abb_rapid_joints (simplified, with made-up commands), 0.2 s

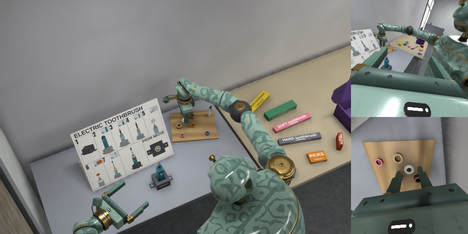R joints 105 31 -103 43 -111 99 -78, 669 -353 48, 0 -1 -100, 86 -51 1, 42. L joints 48 50 3 117 163 -90 173, 409 203 343, -3 -100 -7, -100 3 2, 110. Torso joints 229. Base. Camera -254 666 1729, 44 -46 -77, -74 -67 -2
T_ROB_R: MoveAbsJ [104.5,31.3,-102.9,43.4,-111.2,99.4,-78.3], v10, fine, tool0;
T_ROB_R: g_MoveTo 41.8;
T_ROB_L: MoveAbsJ [48.1,49.9,2.8,116.8,163.2,-90.5,173.2], v10, fine, tool0;
T_ROB_L: g_MoveTo 110.0;
Set_torso [229.2];
Set_base [0.0,0.0,0.0];

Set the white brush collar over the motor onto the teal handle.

T_ROB_R: MoveAbsJ [104.2,31.4,-102.8,43.7,-111.2,98.9,-77.8], v20, fine, tool0;
Set_base [0.1,0.1,0.0];
